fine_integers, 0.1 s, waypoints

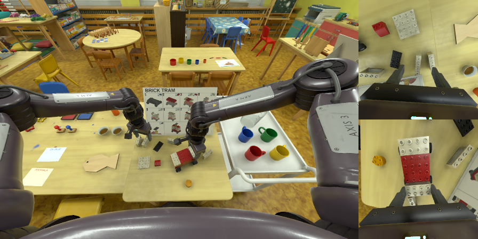R 408 -78 78, -1 0 -100, 93 38 -1, 62. L 499 199 74, -1 0 -100, 31 95 0, 72. Base. Head -1 50. Camera 134 0 669, 64 -1 -77, -1 -100 0
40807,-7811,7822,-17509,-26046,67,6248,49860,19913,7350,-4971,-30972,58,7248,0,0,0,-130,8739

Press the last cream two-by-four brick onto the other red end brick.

40832,-7933,7817,-17624,-26010,5,5275,49977,20178,6828,-4974,-31008,55,7342,3,3,2,-83,8749
